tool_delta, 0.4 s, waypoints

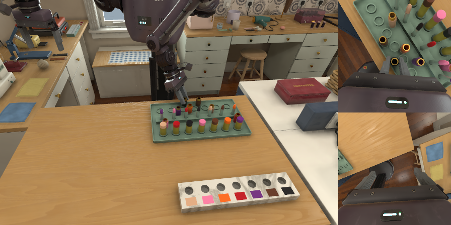R -445 317 718, 0 100 0, -98 0 18, 110. L 77 579 745, 42 88 -23, -49 1 -87, 24. Base. Camera 1500, 1 66 75, 100 -1 0

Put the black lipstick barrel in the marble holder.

R499499501500500500500 L545512456495500508477 B500500500
